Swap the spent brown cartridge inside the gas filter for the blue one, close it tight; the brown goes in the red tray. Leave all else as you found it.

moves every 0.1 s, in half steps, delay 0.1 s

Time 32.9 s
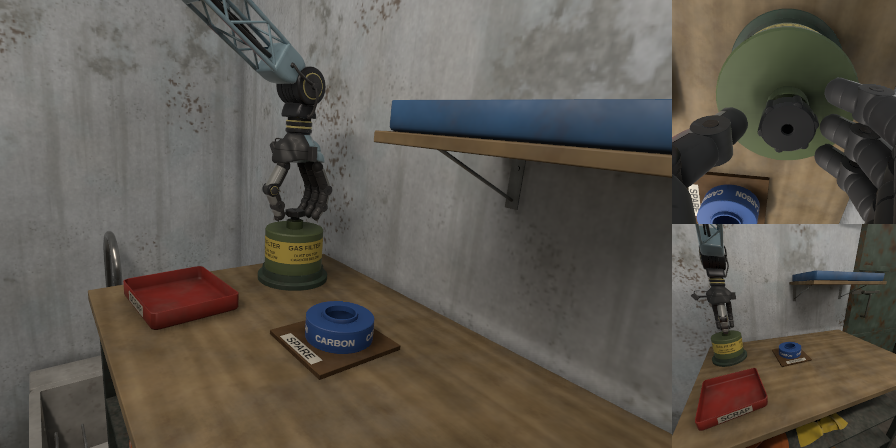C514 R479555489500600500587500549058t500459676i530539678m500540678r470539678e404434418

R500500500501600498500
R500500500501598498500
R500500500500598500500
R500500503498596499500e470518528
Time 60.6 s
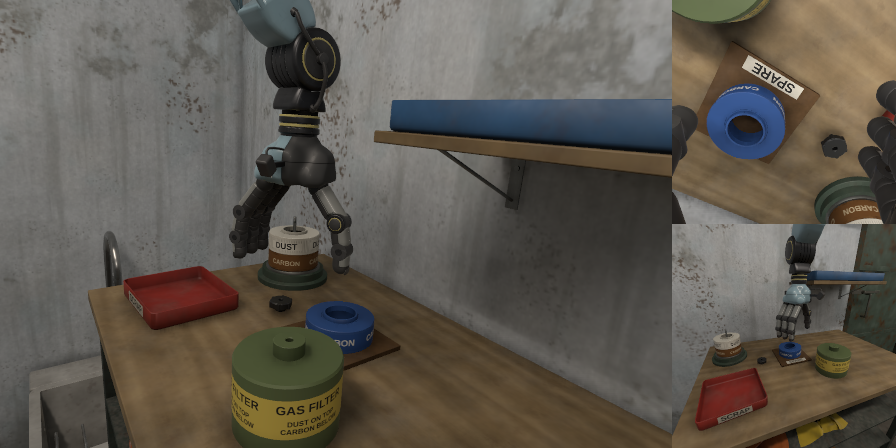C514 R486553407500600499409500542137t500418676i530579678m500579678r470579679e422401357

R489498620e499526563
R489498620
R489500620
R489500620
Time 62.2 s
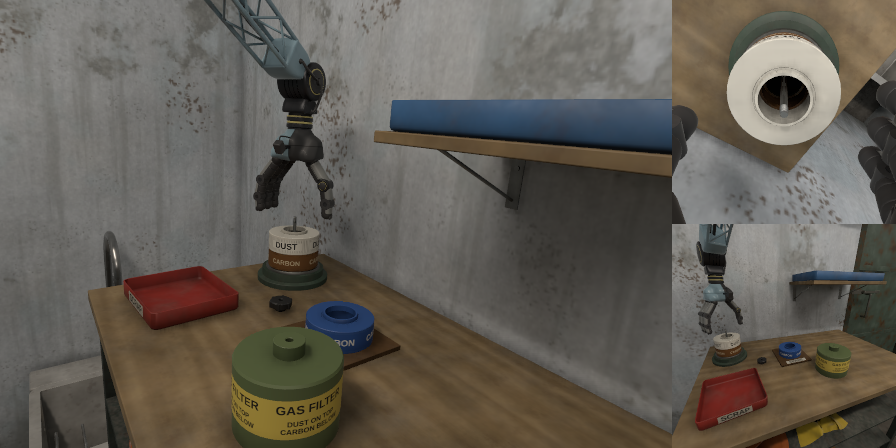C514 R480552490500600500409500542137t500418676i530579678m500579678r470579679e421433404

hold
R500530500
R503558500
R502576501e508538520
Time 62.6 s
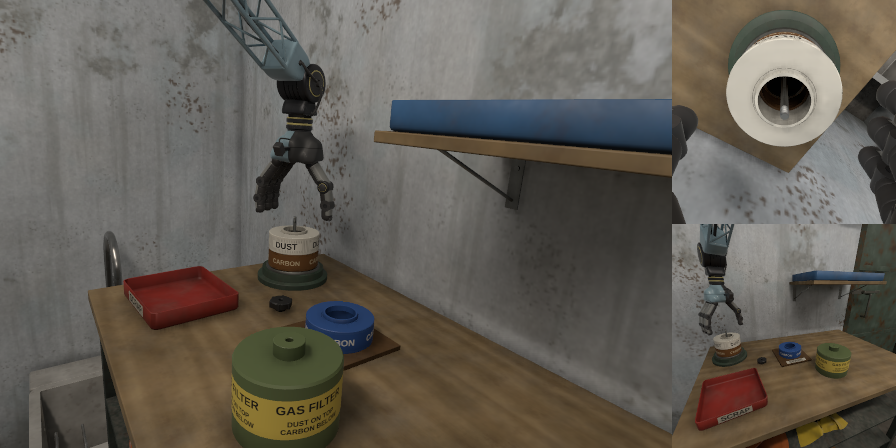C514 R479555490500600500409500542137t500418676i530579678m500579678r470579679e422433404

R502566501
R498550499
R498538499
R500522500
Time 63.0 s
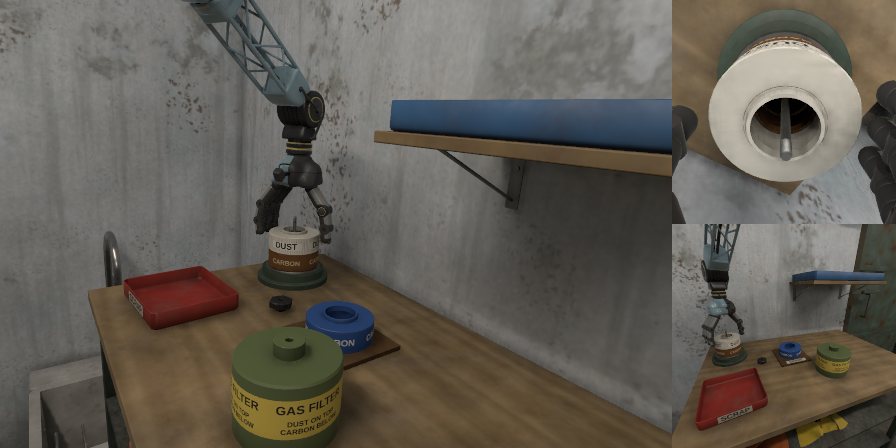C514 R480569490500600500409500542137t500418676i530579678m500579678r470579679e424441408

hold
hold
hold
hold
R500500500t500503500i500497500m500496500r500498500
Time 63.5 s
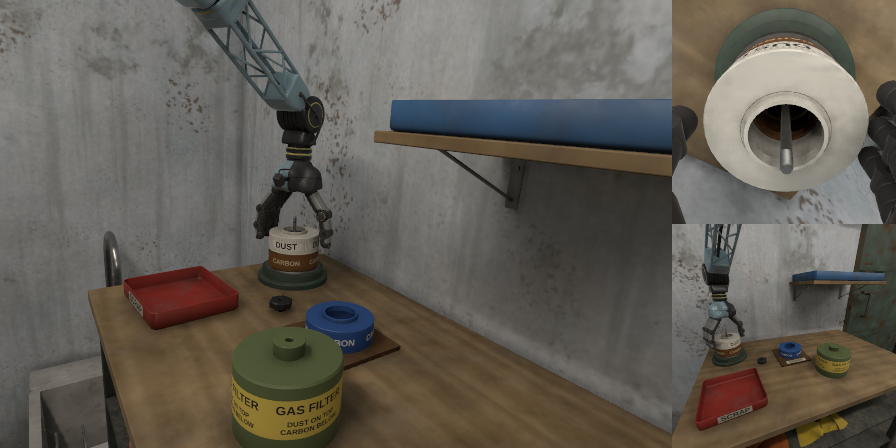C514 R480570490500600500409500542136t500419676i530578678m500578678r470578679e424442408

Rt500507500i500493500m500493500r500494500
Rt500510500i500490500m500490500r500491500
Rt500510500i500489500m500489500r500489500
Rt500508499i500490500m500494500r500489499
Rt500506499i500495500m500499500r500496499
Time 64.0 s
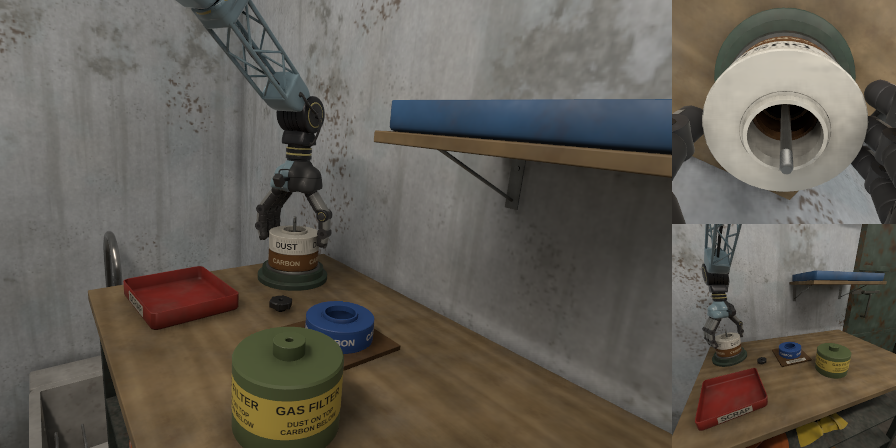C514 R480570490500600500409500542116t500429676i530566678m500568678r470567678e424442408

Rt500496500i500496500r500496500
Rt500497501i500499501m500496501r500500501
Rt500503502i500496501m500492501r500496501
Rt500516501i500491500m500487500r500491500
Rt500517501i500490500m500488500r500491500
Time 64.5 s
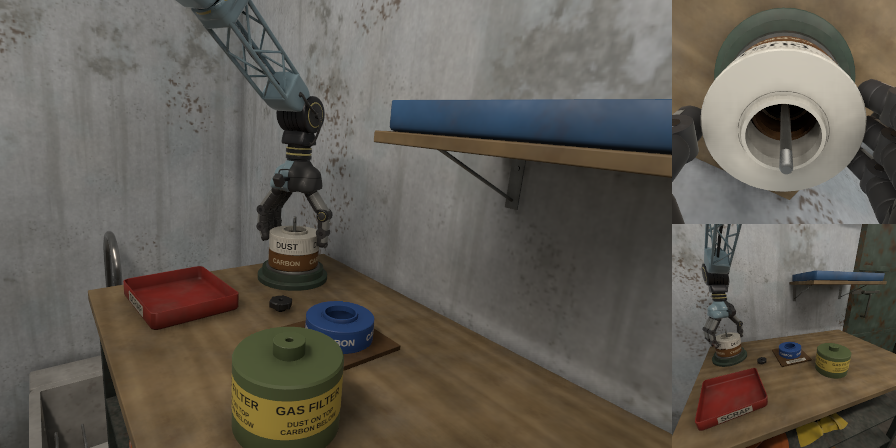C514 R480570490500600500409500542115t500428677i530562679m500567678r470563679e424442408

Rt500516501i500491500m500487501r500492500
R500484500i500491500m500486501r500493500
R500460500r500494500
R500428500t500514501i500493500m500487501r500495500
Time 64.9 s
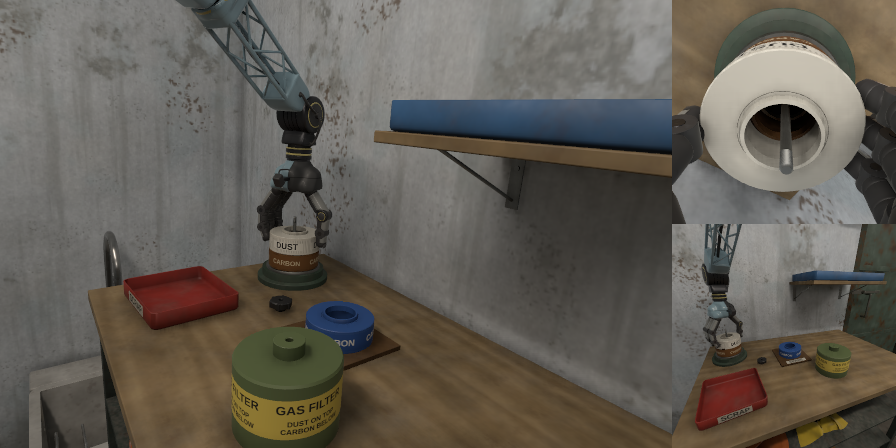C514 R480569490500600500409500542113t500430677i530560678m500566678r470559678e424442408

R498402499t500512500i500494500m500489500r500497500
R498394489t500510500i500496500m500491500r500498500
R496398475t500508500
R493424448t500507501i500497500m500492501r500499500
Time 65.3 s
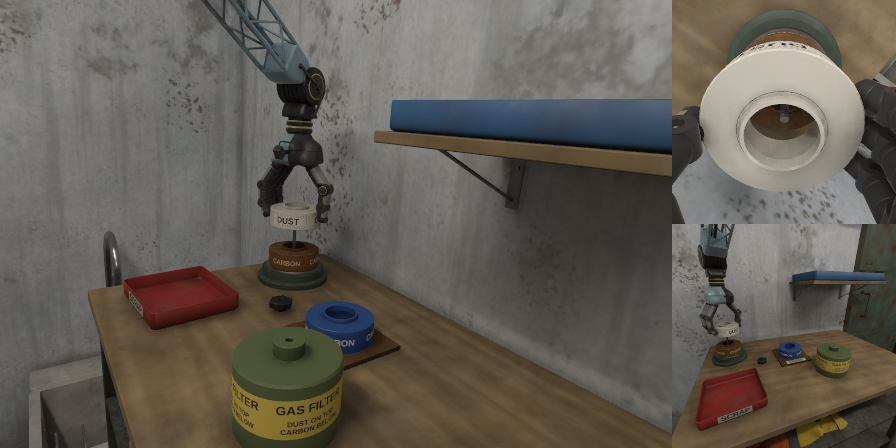C514 R479550489500600500409500542113t500429676i530560678m500566678r470559678e420429402

R485462421t500505501i500498500m500493501r500500499
R482500401t500504501i500499500r500501500
R479524395m500494501
R479534395t500504500m500494500
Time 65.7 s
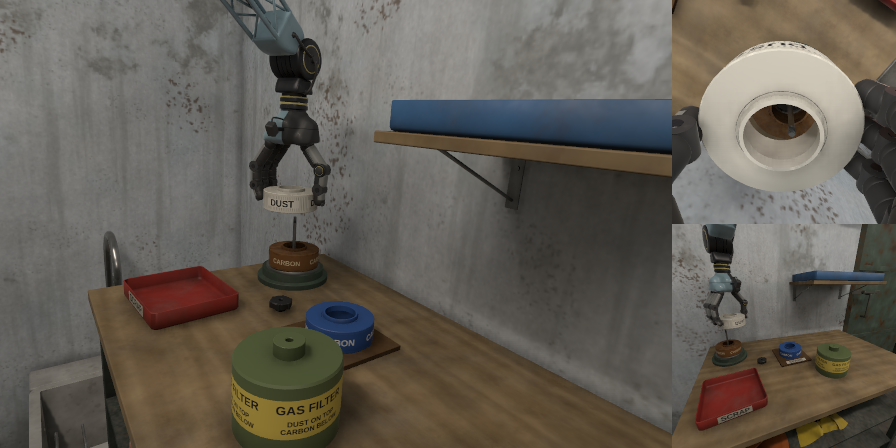C514 R477543476501600500409500542114t500428676i530560678m500566678r470559678e418418393

R479538395r500499500
R481538396t500507501i500498500m500493500r500498500e493466458
R479538395e493468461
R478538396
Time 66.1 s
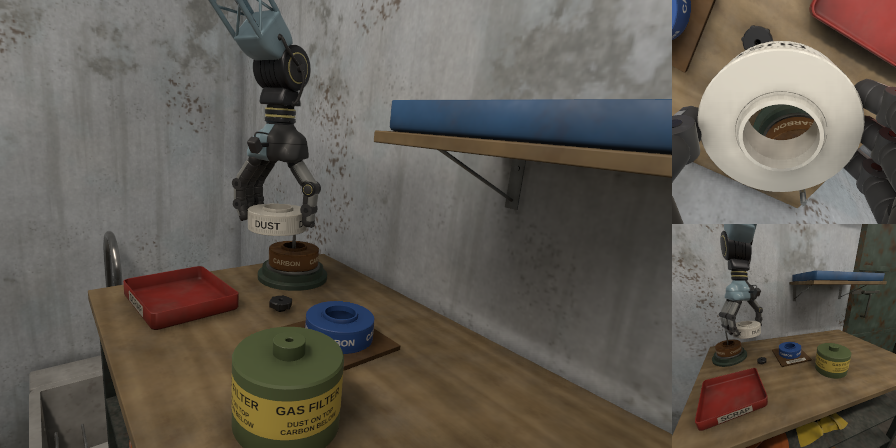C514 R472552452501600500409500542114t500428676i530560678m500565678r470559678e416408382

R479536395t500506501
R479538395
R479538395
R480540397r500499500
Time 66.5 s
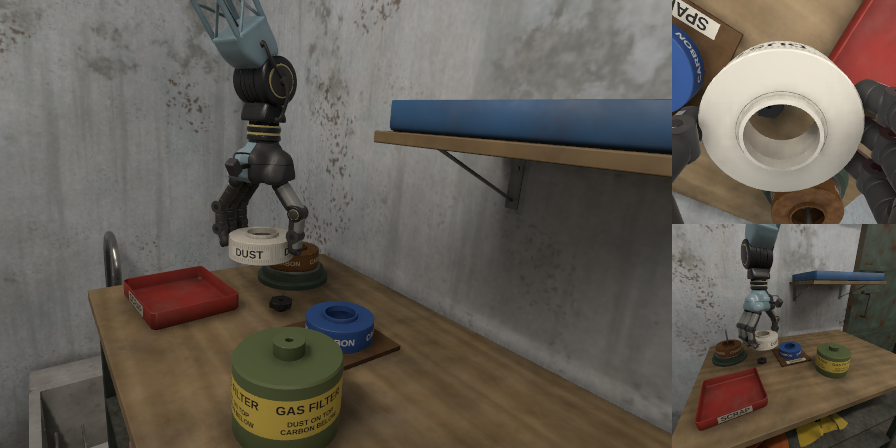C514 R468559434501600500409500542114t500428676i530560678m500565678r470559678e416404375

R481542398
R481554406t500505501
R482570418m500494501
R488584440
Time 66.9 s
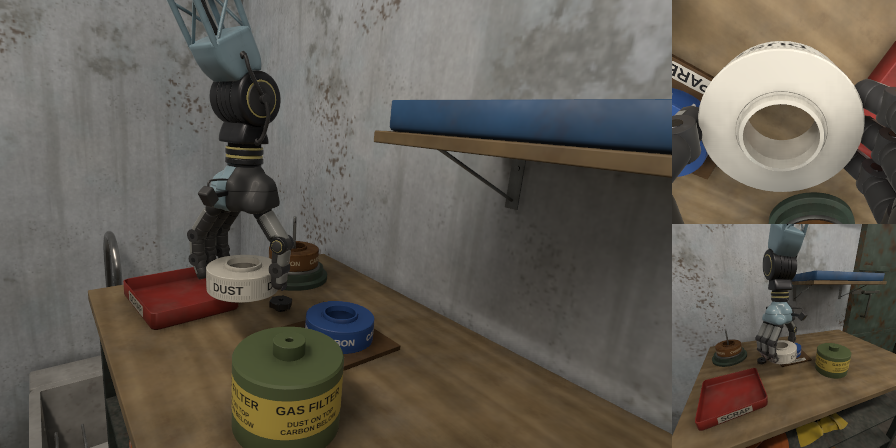C514 R463570412500600500409500542114t500428676i530560678m500565678r470559678e420404368

R494588464
R497576480
R497556493t500507501m500493500
R501532498
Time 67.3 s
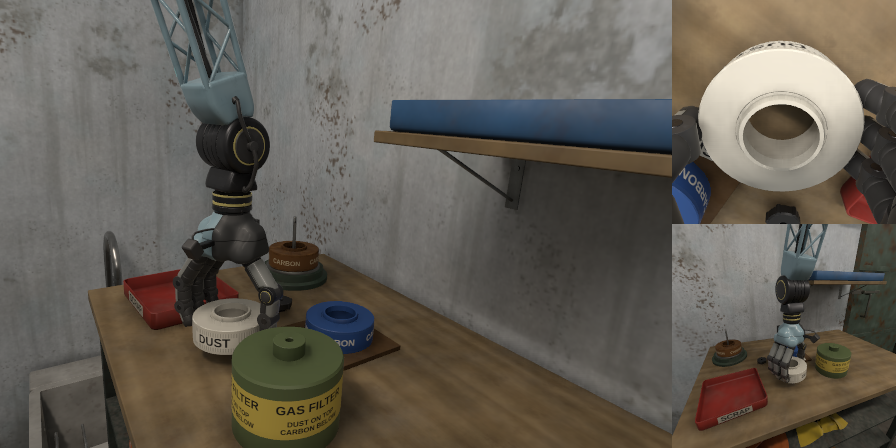C514 R462586405500600500409500542114t500428676i530560678m500566678r470559678e428413372

R500514500
hold
hold
R500498500
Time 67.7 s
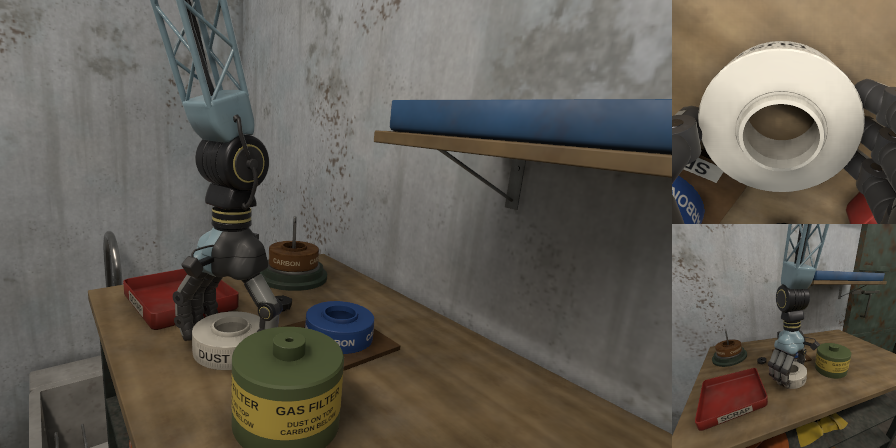C514 R462589405500600500409500542114t500428676i530560678m500565678r470559678e429414373

Rt500505500i500499500m500495500
R500500500t500502500m500498500
Rt500499500i500501500m500501500r500501500
hold
R500500500t500499500i500501500m500501500r500502500
Rt500499500i500502500m500501500r500502500
R500494500t500497500i500504500m500503500r500504500
R500458503t500494500i500509500m500506500r500509500e476470488
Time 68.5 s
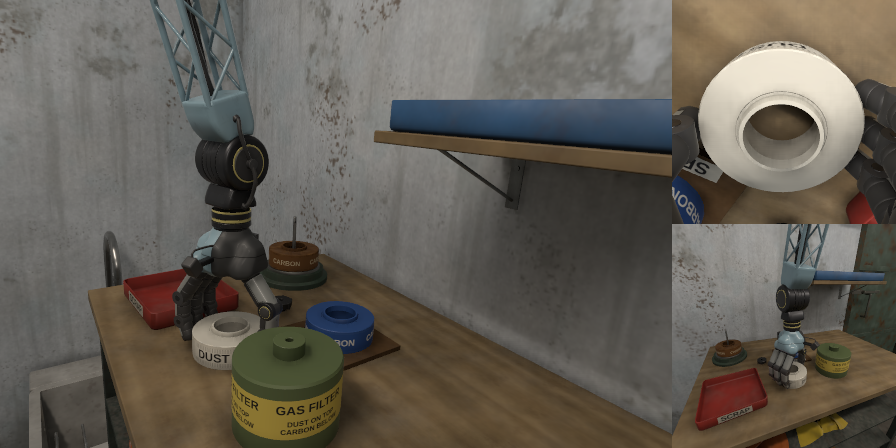C514 R462589405500600500409500542118t500427676i530562678m500567678r470561678e429414373

R501418508t500493500i500512500m500509500r500513500e458446473
R505396528t500492500i500514500m500510500r500514500e449440471
R510404549t500495500r500511499e456454483
R516432580t500499500e470482511
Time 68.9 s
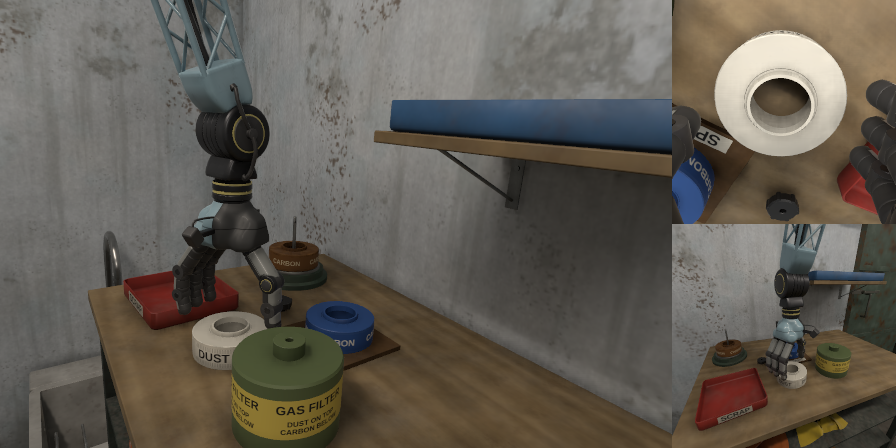C514 R462576407501600500409501542133t500420676i530573679m500576678r470573678e422406369

R519460602m500501500
R522482614r500501500
R524490615
R522494614
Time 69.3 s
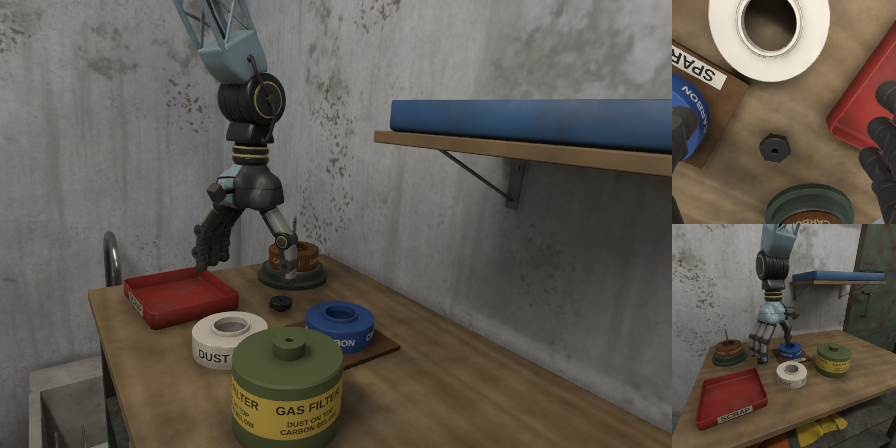C514 R467566428500600500409500542137t500419676i530578679m500579678r470579678e419407376

R521494615
R523494617
R523494617
R523494617
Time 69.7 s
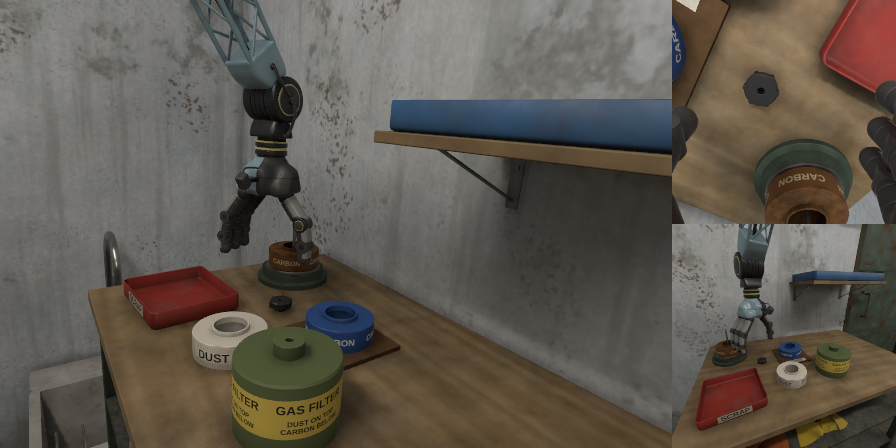C514 R472564451500600499409500542137t500419676i530578679m500579678r470579678e421416387

R521494615
R522494614e500560562
R522492614
R521494608
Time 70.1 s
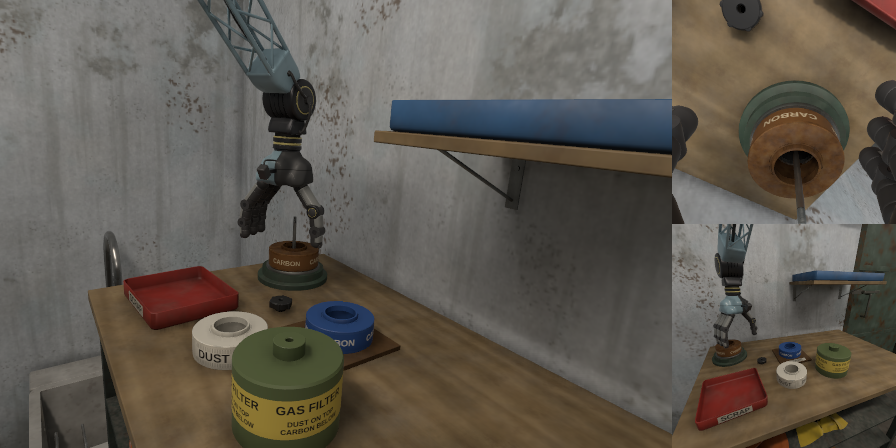C514 R476563474500600499409500542137t500419676i530578679m500579678r470579678e422429400

R519494594
R511498557
hold
R500498500
